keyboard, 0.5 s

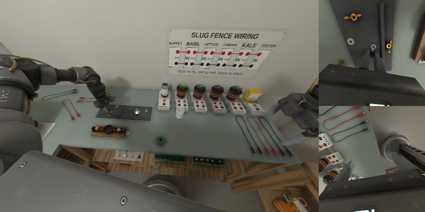R 436 345 202, 0 100 0, -18 0 -98, 110. L -367 595 488, 0 100 0, -42 0 -91, 14. Base. Camera 615, 0 75 66, 100 0 0

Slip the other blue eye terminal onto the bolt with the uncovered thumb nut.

L> d5 s2 x14
